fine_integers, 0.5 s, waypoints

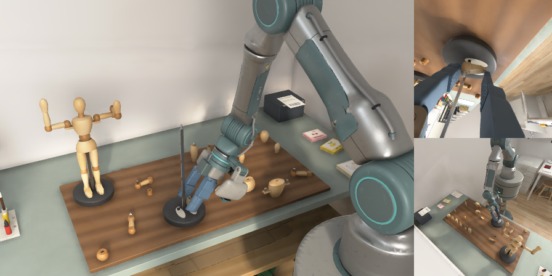R 446 283 62, -13 55 -82, -98 -22 0, 44. Camera -488 466 844, 83 -20 -51, -23 -97 0
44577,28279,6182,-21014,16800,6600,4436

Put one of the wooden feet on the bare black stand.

44576,28280,5782,-21011,16801,6584,4041
